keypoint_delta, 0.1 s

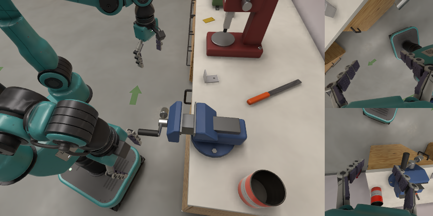R -122 499 150, 16 99 7, 36 -12 92, 87. L -78 498 576, -1 100 0, -58 -1 -81, 116. Camera 687, -5 84 54, 100 5 0

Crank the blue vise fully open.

R469503543559494548520479499 L565508508495501529511499470
